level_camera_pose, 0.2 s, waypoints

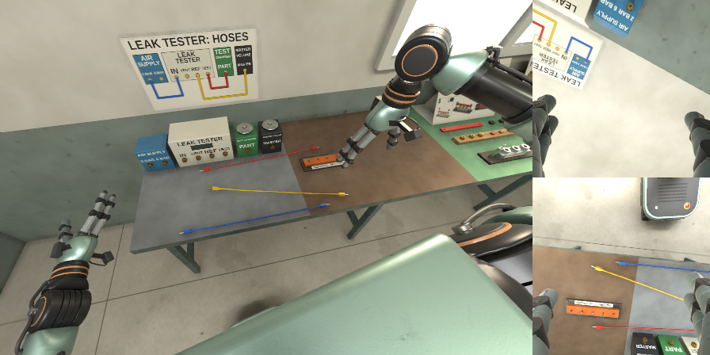R 260 381 373, 0 100 0, -93 0 -36, 126, tips 0 -75 146, 12 74 147, -12 74 147. L -477 488 262, -32 4 94, -86 41 -31, 126, tips 0 75 145, 12 -74 147, -12 -74 147. Base. Camera 754, 0 79 61, 100 0 0
R565595343500600500407500464126t500500500i500500500m500500500 L381622316468504594414541469126t500500500i500500500m500500500 B500500500

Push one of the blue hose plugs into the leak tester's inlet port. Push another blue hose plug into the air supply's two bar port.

L376635309451522584431549447126
